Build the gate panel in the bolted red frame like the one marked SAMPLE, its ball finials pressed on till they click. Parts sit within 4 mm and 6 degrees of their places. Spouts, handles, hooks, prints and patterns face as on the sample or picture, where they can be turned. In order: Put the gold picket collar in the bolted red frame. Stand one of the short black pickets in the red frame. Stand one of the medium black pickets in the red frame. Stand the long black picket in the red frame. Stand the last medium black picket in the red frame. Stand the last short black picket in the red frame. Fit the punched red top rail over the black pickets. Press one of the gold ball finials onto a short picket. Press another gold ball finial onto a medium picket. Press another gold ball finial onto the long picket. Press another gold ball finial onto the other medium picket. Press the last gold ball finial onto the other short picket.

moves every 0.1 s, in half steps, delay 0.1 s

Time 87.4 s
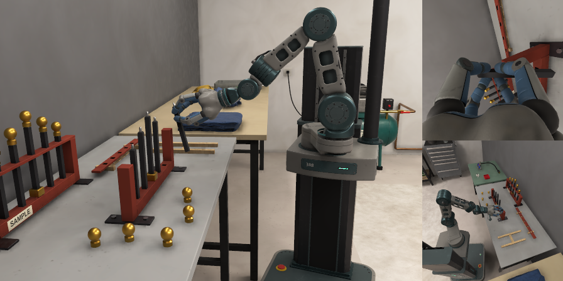C515 R470562580407532520498549413018t500481656i519500656m500518656r482500656e581492554

R501488460526488525500i464501474m501464473r539501469
R500488459526490525500i464501474m501464473r539501469
R497492459525494521500i464502474m501464474r539501470
R489498459518496516500i464502474m501464474r539501470e463524475
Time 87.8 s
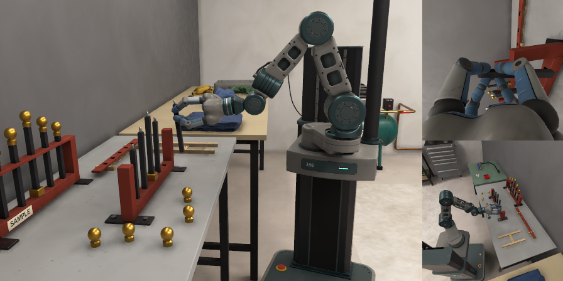C515 R470560571402512517495564424018t500481656i519500656m500518656r482500656e577495553

R477506461511496512500i464502474m501464474r539502470
R463520472i464502474m501464473r539502469
R452532487i464502474m501464473r539502469
R456532497i464502474m501464474r539502469
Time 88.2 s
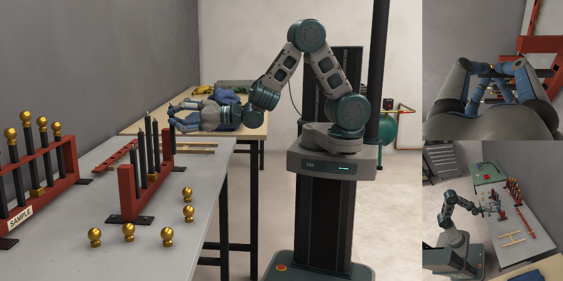C515 R466561563401502514491571430018t500481656i519500656m500518656r482500656e568501548

R469524502i464502474m501464474r539502469
R486512502i464502474m501464474r540502469
Ri464502474m501464474r540502469
Ri464502474m502464474r540502469
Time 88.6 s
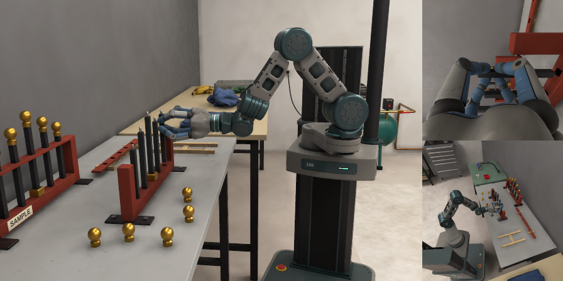C515 R459567563401502515491571430018t500481656i519500656m500518656r482500656e560506547

Ri464502474m502464474r540502469
R499500501501500501500i464502474m502464474r540502469
Ri464502474m502464474r540502469
Ri464502474m502464474r540502469
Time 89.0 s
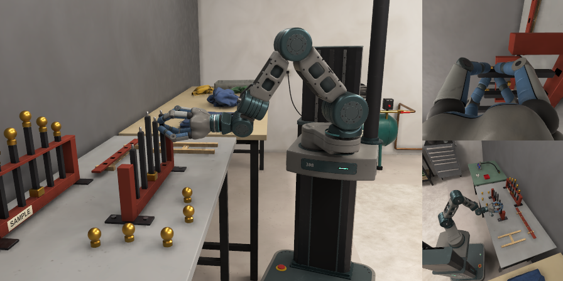C515 R459567563401501515491571430018t500481656i519500656m500518656r482500656e560506547

Ri464502474m502464474r540502469
Ri464502474m502464474r540502469
R500502500i464502474m502464474r540502469
R501506501503498500500i464502474m502464474r540502469
R500508503i464502474m502464474r540502469
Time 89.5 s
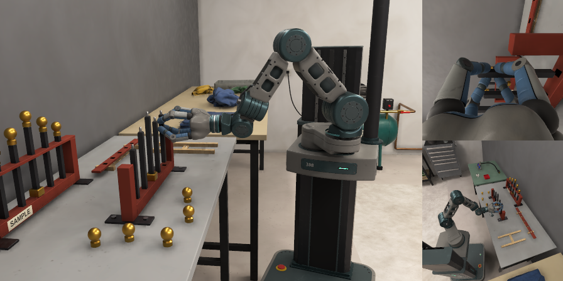C515 R459567563401501514491571430018t500481656i519500656m500518656r482500656e559506547

R500510503i464502474m502464474r540502469
R500514497i464502474m502464473r540502468
R501514499i464502474m502464473r540502468
Ri464502474m502464473r540502468
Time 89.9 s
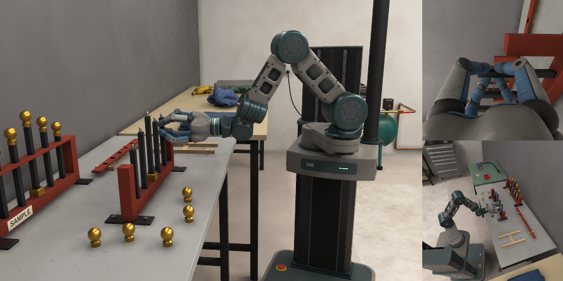C515 R459570563401501514491572431018t500481656i519500656m500518656r482500656e557507547

Ri464502474m502464473r540502468
R500500500i464502474m502464473r540502468
Rt500524485i464502474m502464473r540502468
Ri464502474m502464473r540502468
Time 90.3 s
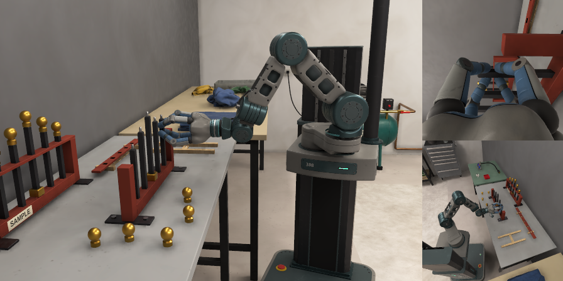C515 R459571563401501514491572431018t500481656i519500656m500518656r482500656e557509547

Ri464502474m502464473r540502468
R501508501i464502474m502464473r540502468
R500518500i464502474m502464473r540502468
R500522500i464502474m502464473r540502468
R500520500i464502474m502464473r540502468
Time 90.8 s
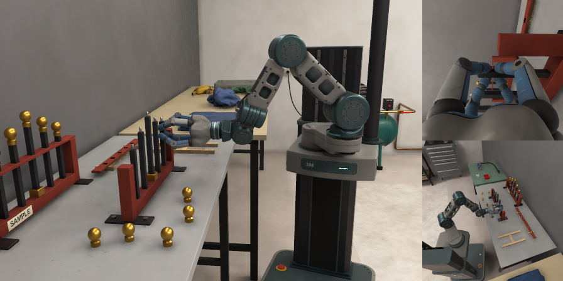C515 R458573563401501514491572431018t500481656i519500656m500518656r482500656e556510547

R501516501i464502474m502464473r540502468
R501512501i464502474m502464473r540502468
Ri464502474m502464473r540502468
Ri464503474m502464473r540502468
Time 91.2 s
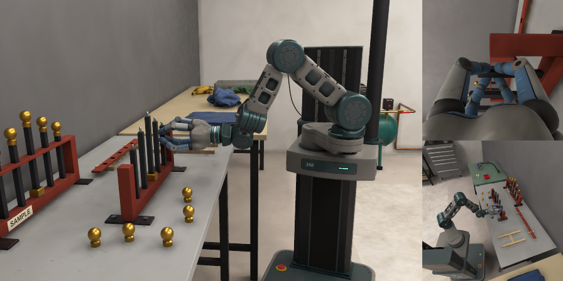C515 R459576563401501514491572431018t500481656i519500656m500518656r482500656e554514546

Ri464503474m502464473r540502468
Ri464503474m502464473r540502468
Ri464503474m502464473r540502468
Ri464503474m502464473r540502468
Ri464503474m502464473r540502468
Ri464503474m502464473r540502468
Ri464503474m502464473r540502468
Ri464503474m502464473r540502468
Ri464503474m502464473r540503468
Ri464503474m502464473r540503468
Rt500512494i480502489m501480489r523502487
R500500503t500501500i501500500m500499500r499500500
Rt500498500i502500500m500502500r498500500
R500502500t500496500i504500500m500504500r496500500
Rt500489500i510500500m500511500r488500500
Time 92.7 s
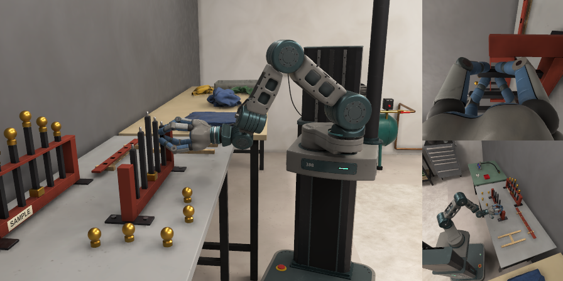C515 R459576563401501514491572431022t500479657i521500656m500520657r480500657e554514546

Rt500475500i526500500m500526500r473500500
R500500500t500474500i526500501m500528500r472500500
R509498497t500484500i518500500m500518500r482500500
R524498499i513500501m500507500r493500500
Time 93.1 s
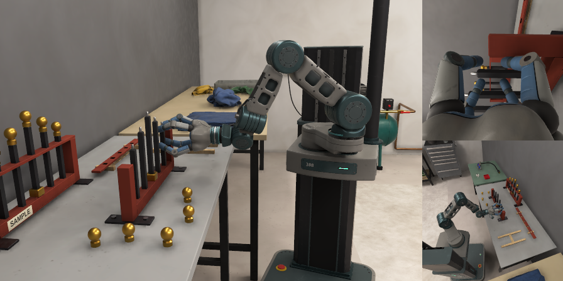C515 R459577563401501514491572431067t500456657i539500656m500542657r458500657e554514546

R540494499499500499500i510500501
R554488496496500496500t500500501i508500501
R551480496489500491500
R534474498484500485500i499500500e556430522
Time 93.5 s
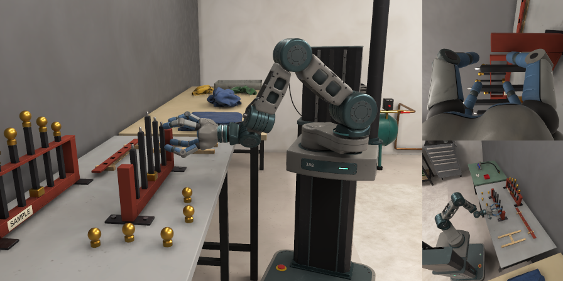C515 R466575562401503514492571430080t500450657i552500657m500549657r451500657e561512546

R513470502479502481500i497500500e565426532
R501464501475500477500e571436529
R493462498473500474500i498500500
R486462502471502472500
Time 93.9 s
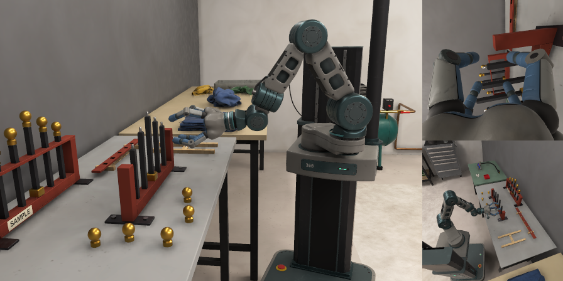C515 R471570563402517513500561420080t500450658i551500658m500549657r451500657e574499550

R481466506471502472500i499500500
R477466511473504474500
R474468513474506472500
R471472513474508472500
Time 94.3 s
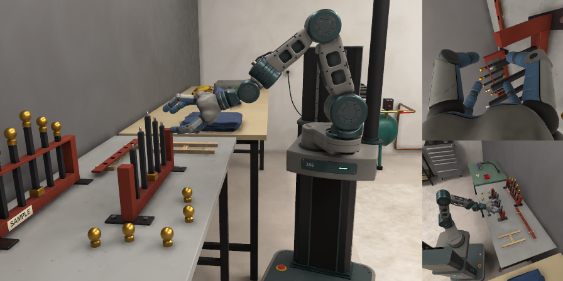C515 R467563564408537510507542410080t500450658i550500658m500549657r451500657e583493552

R470474515476510471500
R468478519476512471500
R465482519476512471500
R464488520478512471500
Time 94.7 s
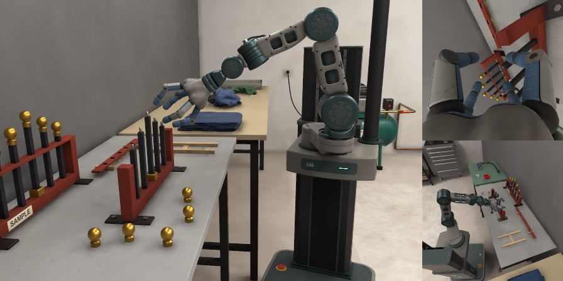C515 R461557567418557508507523403080t500450658i550500658m500549657r451500657e580492552

R464490520478514471500
R464496523480516472500
R462500524481516471500
R462504524483516470500
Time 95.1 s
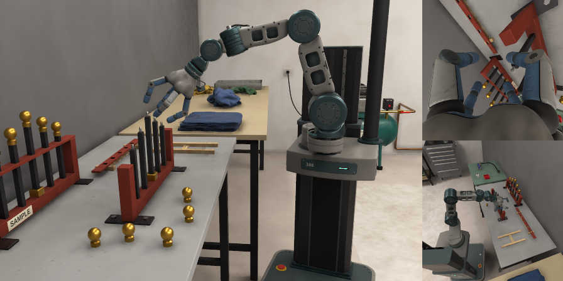C515 R455556571431572505501509400080t500450658i550500658m500549657r451500657e567493555

R462508524483518470500
R464512526484518471500
R464518526487520471500
R465522524487520471500
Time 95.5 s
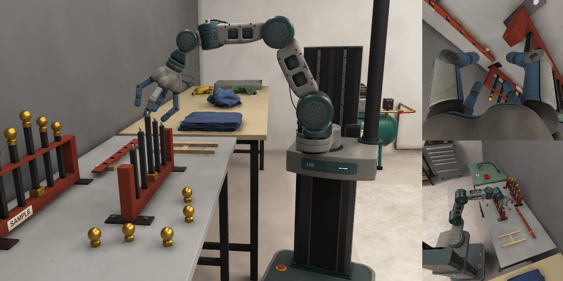C515 R446557577451587503487496401080t500450658i550500658m500549657r451500657e549497561

R465526524488520470500
R467530526490522471500
R467538523491522470500
R469544523493522471500
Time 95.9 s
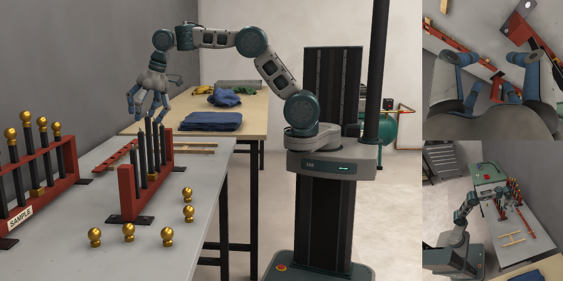C515 R440563582471596502470493405080t500450658i550500658m500549657r451500657e530504568

R467556526494522470500
R466568529495522472500
R466578529498518477500
R472578526499510484500e444552533
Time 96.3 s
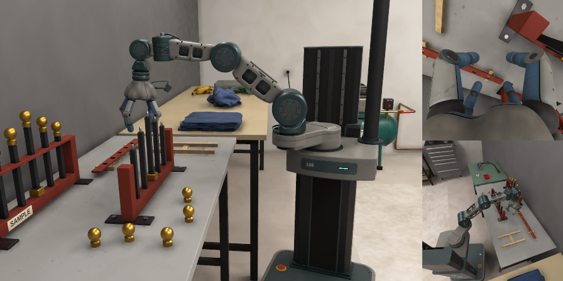C515 R434574587493600500454497411080t500450658i550500658m500549657r451500657e509517577

R481566518499504493500e468530527
R487548515e487514518
R493528507
hold
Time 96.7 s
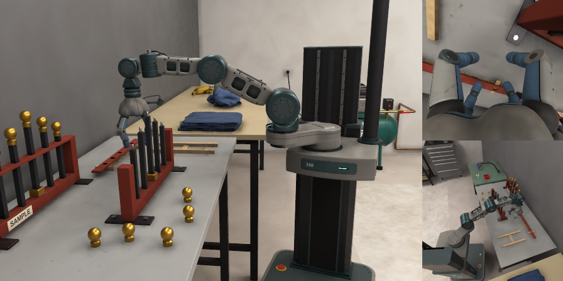C515 R429589592501600500449500414080t500450658i550500658m500549657r451500657e501525583

R499502501
hold
hold
hold
hold
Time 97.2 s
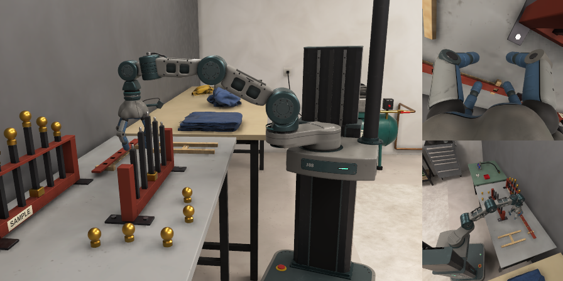C515 R429590592500600500449500414080t500450658i550500658m500549657r451500657e500525583

B503500496
B513500486
B527499471
R499502499 B540498456
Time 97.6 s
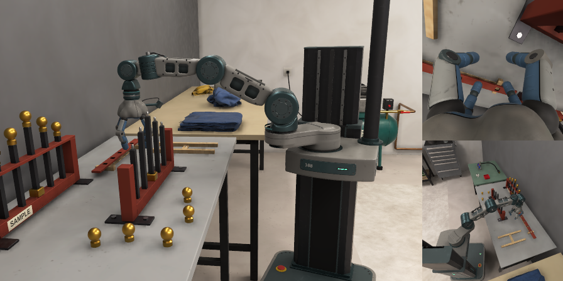C515 R428590593500600500448499415080t500450658i550500658m500549657r451500657e499525582

B550498447
R500500503 B556497441
R500500500 B560497437
R500500503500502500500 B560496437
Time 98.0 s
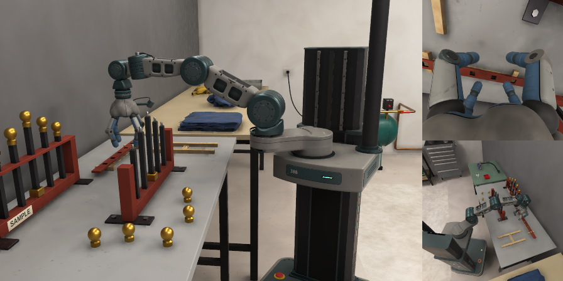C515 R418590601500600500436500423080t500450658i550500658m500549657r451500657e487525581

B555497442
B548497450
B538498463
B525499476
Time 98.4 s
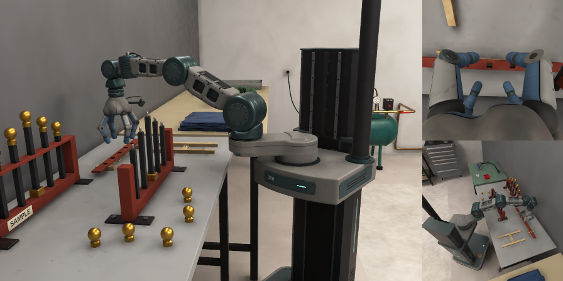C515 R408590615500600500421500438080t500450658i550500658m500549657r451500657e473525581

R501498499 B510499491
R501498499
hold
hold
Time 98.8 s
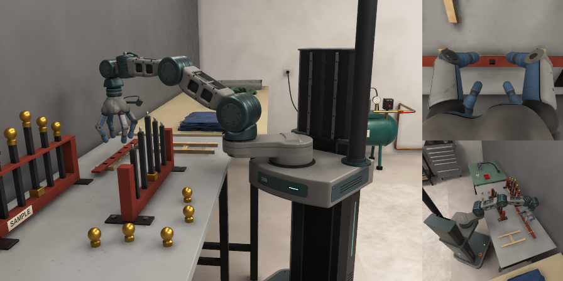C515 R407590616500600500420500440080t500450658i550500658m500549657r451500657e470525580

hold
hold
R500514500 B500500500
R500530500
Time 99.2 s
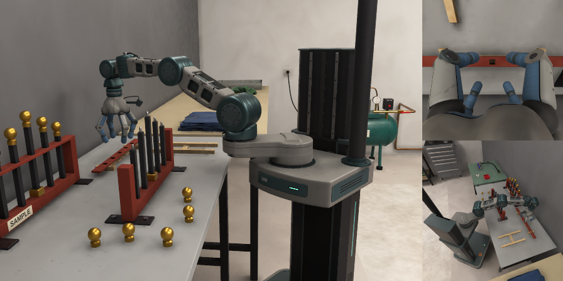C515 R407590616500600500420500440080t500450658i550500658m500549657r451500657e470525580

R500534500
R499524499
R500512500
R500504500
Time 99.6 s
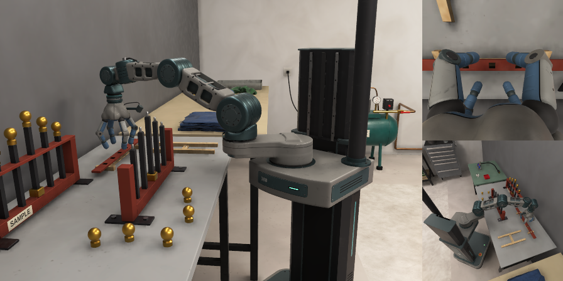C515 R407596616500600500420500440080t500450658i550500658m500549657r451500657e469527580

hold
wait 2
R501514501t500505500i495500500m500495500r505500500
R501528501
R500536500t500506500i495500500r505500500
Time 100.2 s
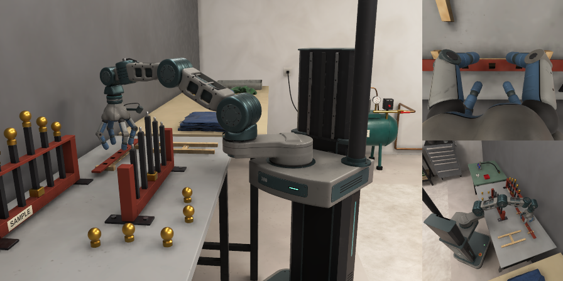C515 R407597616500600500420500440078t500452658i549500658m500548657r452500657e469527580

R500534500t500506500i495500500m500495500r505500500
R501526499t500506500i494500500r505500500
R501516499t500506500i494500500m500496500r505500500
R500508500t500506500i494500500m500496500r505500500
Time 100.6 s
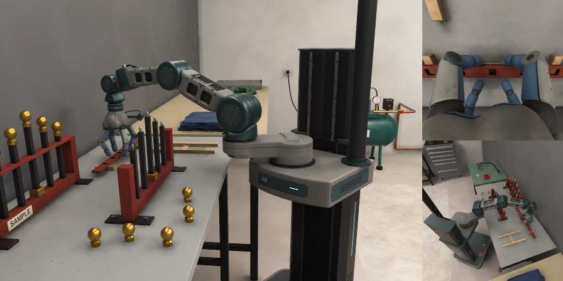C515 R407604616500600500420500440064t500460658i542500658m500542657r458500657e468529580

Rt500506500i494500500m500496500r505500500
Rt500506500i494500500m500496500r505500500
Rt500503500i494500500m500496500r505500500
Rt500500499i494500500m500496500r505500500
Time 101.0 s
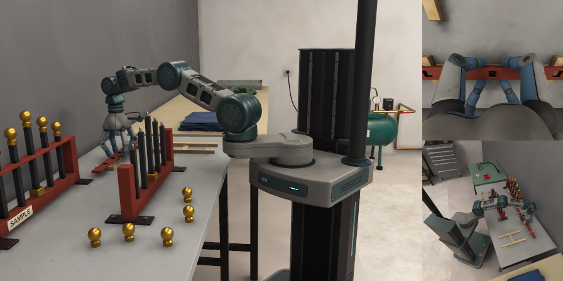C515 R407605616500600500420500440052t500466658i535500658m500538657r464500657e468529580

Ri499500500m500496500r499500500
Rt500507498i492500497m500494498r508500497
Rt500519494i475500489m500478491r525500490
Rt500528487i461500478m500463481r539500479
Rt500529484i458500473m500459476r543500474
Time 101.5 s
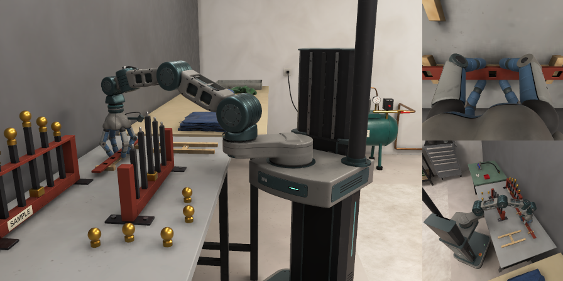C515 R407605616500600500420500440045t500470657i531500657m500533657r467500657e468529580

R499494499t500528485i459500474r542500475
R499476499
R500450497
R507422490
R515402478
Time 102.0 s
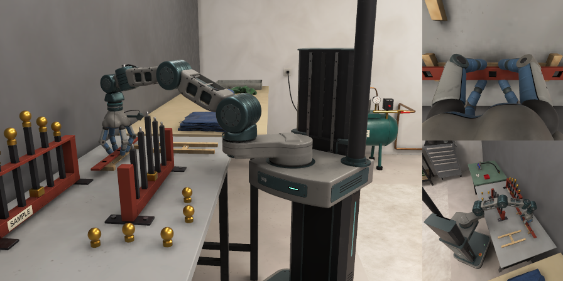C515 R407602616500600500420500440043t500471656i530500657m500533656r468500657e469528580

R524400458
R532406443
R542418431
R544424424
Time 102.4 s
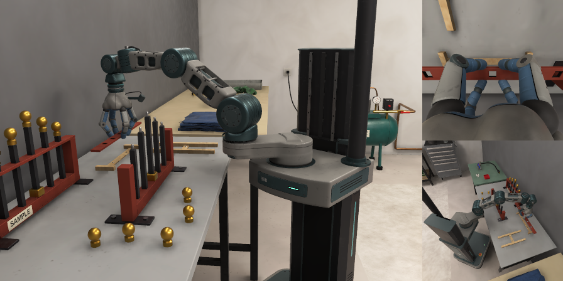C515 R411583609500600500420500440043t500471656i530500657m500533656r468500657e474517573

R547434418e546454427
R548438414e548460425
R550442413e552458430
R548442414e553460434
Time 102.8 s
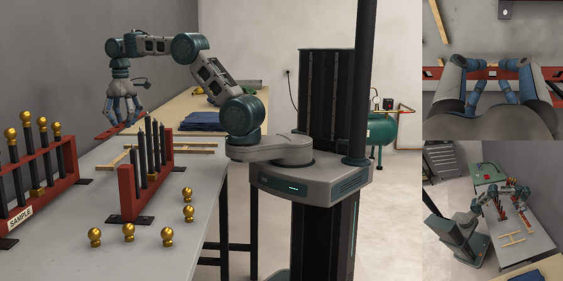C515 R420569592499600500420499440043t500471656i530500657m500533656r468500657e485506558

R548444414500500497500e553464437
R548444411
R548444411
R548444411e553484437
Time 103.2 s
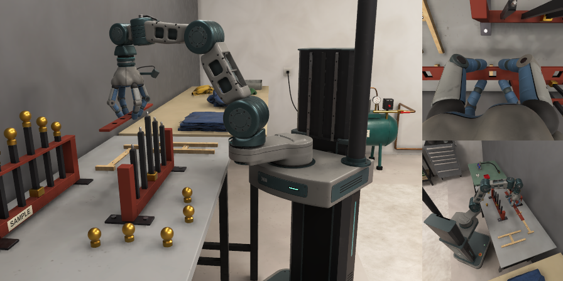C515 R430558574500600500420500440043t500471656i530500657m500533656r468500657e497498544

R550444413e558480451
R550444413e559478461
R551444420
R552444418
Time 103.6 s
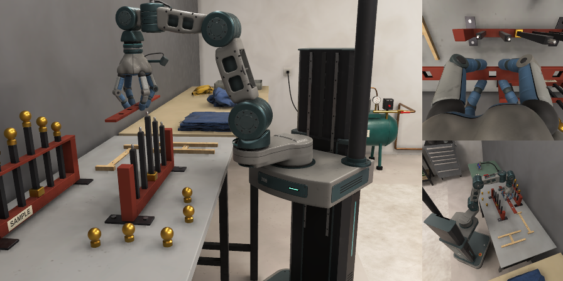C515 R441548555500600500420500440043t500471656i530500657m500533656r468500657e509493534

R552448416
R548454422
R539470433
R526490446t500526487m499460476
